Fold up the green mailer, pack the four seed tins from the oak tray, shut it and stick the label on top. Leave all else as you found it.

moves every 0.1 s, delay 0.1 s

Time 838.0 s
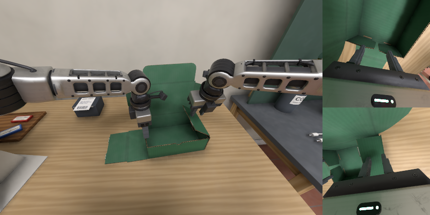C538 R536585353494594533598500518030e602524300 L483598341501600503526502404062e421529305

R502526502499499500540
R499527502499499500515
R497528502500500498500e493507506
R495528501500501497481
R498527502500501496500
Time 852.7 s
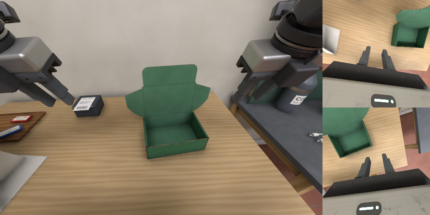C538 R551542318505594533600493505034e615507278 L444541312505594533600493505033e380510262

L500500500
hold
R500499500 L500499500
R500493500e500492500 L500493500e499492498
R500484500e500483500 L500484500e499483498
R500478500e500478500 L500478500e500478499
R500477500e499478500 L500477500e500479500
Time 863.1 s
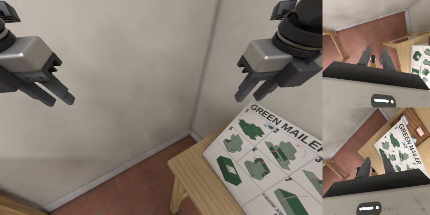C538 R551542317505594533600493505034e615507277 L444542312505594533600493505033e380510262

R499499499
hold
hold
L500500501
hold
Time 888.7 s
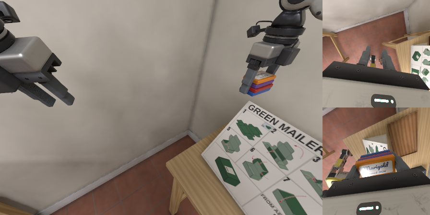C538 R568549340501600500593499538080e613514285 L444542312505594533600493505033e380510261

R458499492500524501500e484491514
R476500495500514501500e490495508
Re497498502
hold
hold
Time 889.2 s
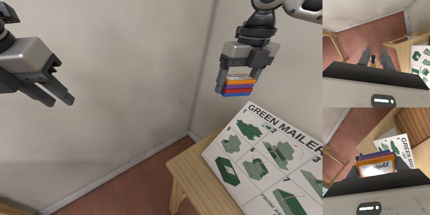C538 R554549337500600500599500511080e606510291 L444542312505594533600493505033e380510261

hold
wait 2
B499500502
B497500504
B495500506
B493500507
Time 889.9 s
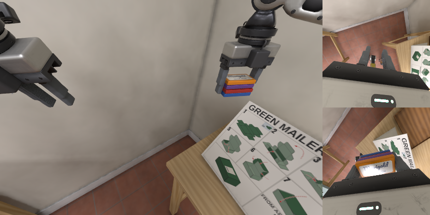C538 R554549337500600500599500511080e606510290 L444542312505594533600493505033e380510260

B492500509
B492500510
B491500511
B490500511
B490500512
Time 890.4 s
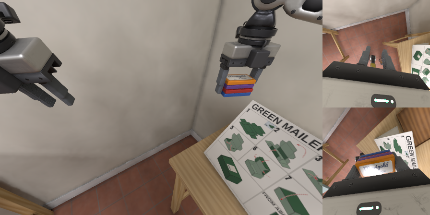C538 R554549337500600500599500511080e606510290 L444542312505594533600493505033e380510261

B490500512
B490500512
B491500511
B492500510
B492500509
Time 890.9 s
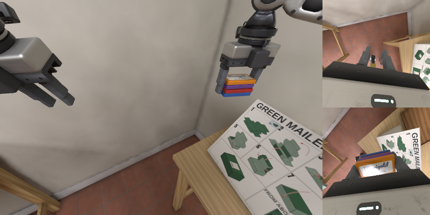C538 R554549337500600500599500511080e606510291 L444542312505594533600493505033e380510261

B493500507
B495500505
B497500504
hold
hold
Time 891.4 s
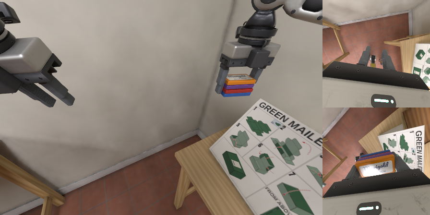C538 R554549337500600500599500511080e606510291 L444542312505594533600493505033e380510261

B499500502
B496500504
B494499506
B493499508
B493500509
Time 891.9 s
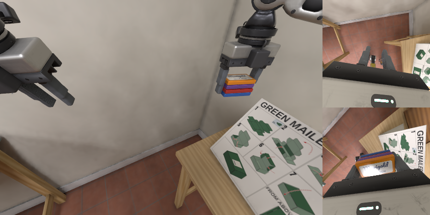C538 R554549337500600500599500511080e606510291 L444542312505594533600493505033e380510260

B492500510
B490500511
B490500512
B490500512
B490500512
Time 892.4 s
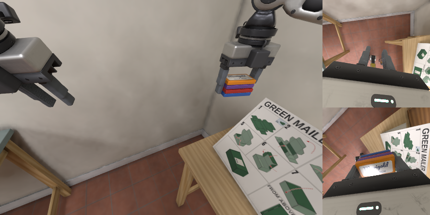C538 R554549337500600500599500511080e606510291 L444542312505594533600493505033e380510261

B490500512
B491500511
B492500510
B493500508
B494500507
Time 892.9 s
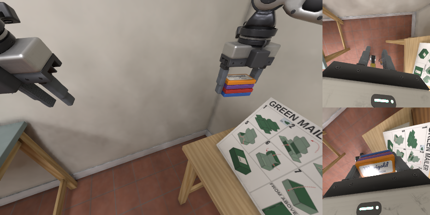C538 R554549337500600500599500511080e606510290 L444542312505594533600493505033e380510261

B495500505
B497500503
hold
B499500502
B498500503
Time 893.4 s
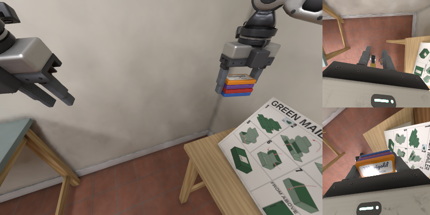C538 R554549337500600500599500511080e606510291 L444542312505594533600493505033e380510261

B496500504
B495500506
B493500508
B492500510
B491500511
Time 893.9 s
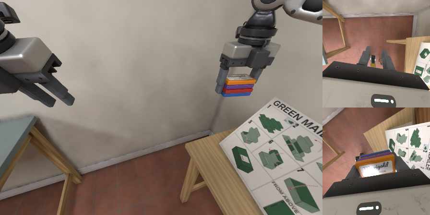C538 R554549337500600500599500511080e606510290 L444542312505594533600493505033e380510260

B491500511
B490500511
B490500512
B490500512
B490500512
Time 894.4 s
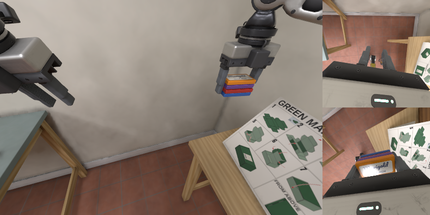C538 R554549337500600500599500511080e606510291 L444542312505594533600493505033e380510260

B491500511
B492499509
B493499508
B494500507
B496501505
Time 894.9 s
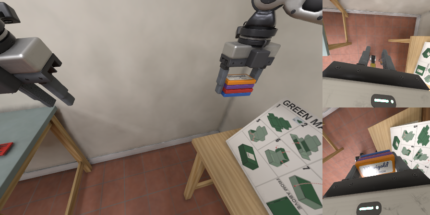C538 R554549337500600500599500511080e606510291 L444542312505594533600493505033e380510261

B498500503
hold
B499500501
B497500503
B496500505
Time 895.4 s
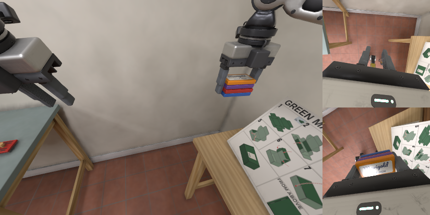C538 R554549337500600500599500511080e606510290 L444542312505594533600493505033e380510261

B495500506
B493500508
B492500510
B491500511
B490500511
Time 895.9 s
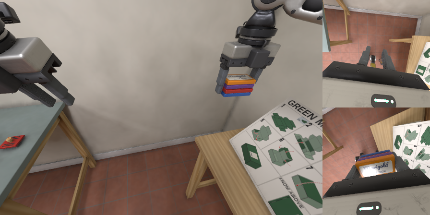C538 R554549337500600500599500511080e606510291 L444542312505594533600493505033e380510260

B490500511
B490500512
B490500512
B490500512
B491500511
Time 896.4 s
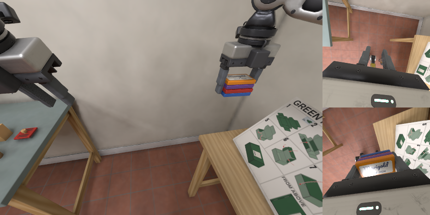C538 R554549337500600500599500511080e606510290 L444542312505594533600493505033e380510260

B492500509
B493500508
B495500507
B496500505
hold
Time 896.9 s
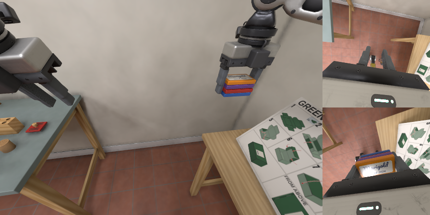C538 R554549337500600500599500511080e606510291 L444542312505594533600493505033e380510261

B499500501
B499500502
B497500503
B496500505
B494500506
